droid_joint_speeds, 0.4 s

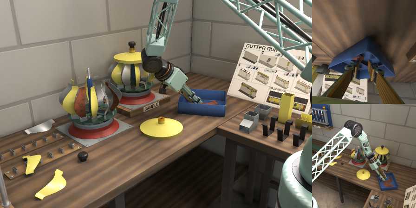R joints 18 59 95 -70 49 145, 758 -490 826, -17 -69 -70, 97 -24 0, 34. Torso joints 149. Base. Camera -42 624 1371, 64 -67 -38, -73 -69 -1

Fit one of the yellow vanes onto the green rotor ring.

[-0.04, -0.07, 0.03, 0.09, 0.01, -0.03, 0.77, 0.000, 0.000, 0.000, 0.000]
